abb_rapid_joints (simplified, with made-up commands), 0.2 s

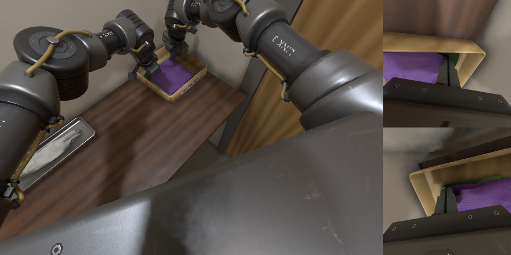R joints 90 2 -136 39 -38 23 -151, 769 -166 47, 33 10 -94, -83 -44 -34, 2. L joints 87 -16 -119 38 -54 1 87, 703 -40 47, 40 -5 -91, 83 44 34, 2. Torso joints 724. Base. Camera 110 -22 600, 43 -16 -89, -34 -94 0
T_ROB_R: MoveAbsJ [90.5,2.2,-136.3,39.3,-38.1,22.6,-150.9], v10, fine, tool0;
T_ROB_R: g_MoveTo 2.0;
T_ROB_L: MoveAbsJ [86.9,-16.0,-119.2,38.2,-54.5,0.9,87.1], v10, fine, tool0;
T_ROB_L: g_MoveTo 2.0;
Set_torso [724.2];
Set_base [0.0,0.0,0.0];

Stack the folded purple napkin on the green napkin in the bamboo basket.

T_ROB_R: MoveAbsJ [88.7,1.2,-136.2,35.9,-35.4,22.0,-151.0], v80, fine, tool0;
T_ROB_R: g_MoveTo 3.1;
T_ROB_L: MoveAbsJ [85.6,-17.8,-121.5,33.7,-53.6,0.1,85.6], v100, fine, tool0;
T_ROB_L: g_MoveTo 3.0;
